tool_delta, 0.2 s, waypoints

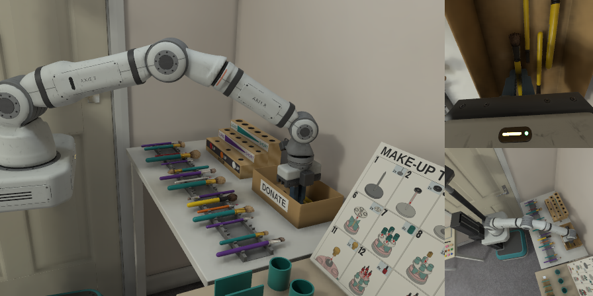R 227 502 931, 5 100 2, 90 -5 42, 9. Camera 522, 2 35 94, 100 -4 0

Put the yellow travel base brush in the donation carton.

R500500500500500500515
